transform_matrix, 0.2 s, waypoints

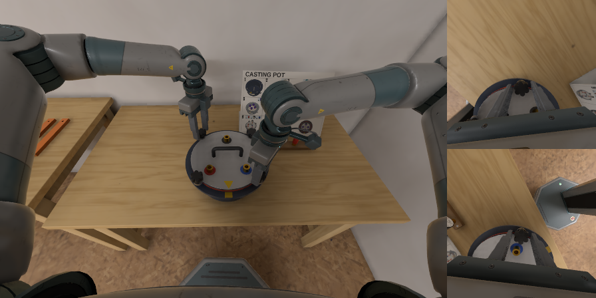R 413 -107 161, 0 0 -100, -82 58 0, 51. L 606 102 159, 0 0 -100, 89 -46 0, 51. Base. Camera 134 2 606, 65 2 -76, 2 -100 0
right matrix: -0.576 -0.817 0.002 0.413 -0.817 0.576 0.003 -0.107 -0.004 0.000 -1.000 0.161; gripper: 0.051
left matrix: 0.464 0.886 -0.001 0.606 0.886 -0.464 0.003 0.102 0.002 -0.002 -1.000 0.159; gripper: 0.051
base: 0.000 0.000 0.000

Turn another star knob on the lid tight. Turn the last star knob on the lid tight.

right matrix: -0.577 -0.817 0.002 0.413 -0.817 0.577 0.003 -0.106 -0.003 0.000 -1.000 0.159
left matrix: 0.466 0.885 -0.001 0.606 0.885 -0.466 0.003 0.102 0.002 -0.003 -1.000 0.159
